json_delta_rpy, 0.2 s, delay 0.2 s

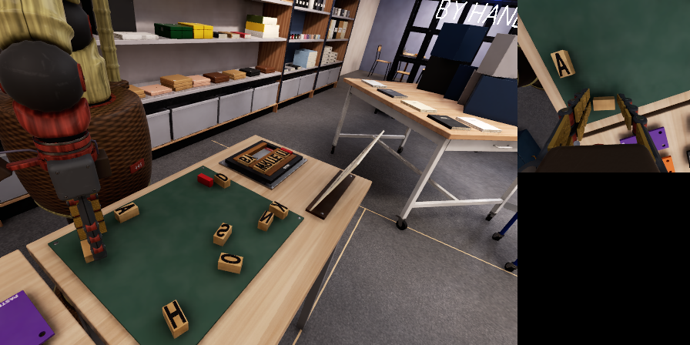R 402 -335 33, 0 0 -100, 83 -56 0, 51. Base. Camera 745 -567 411, -21 82 -53, 94 32 12

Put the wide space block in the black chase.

{"arm": {"position": {"x": 0.4, "y": 0.4, "z": 0.2}, "rotation": {"roll": 0.2, "pitch": 0.0, "yaw": 0.0}, "grip": 0.30}}
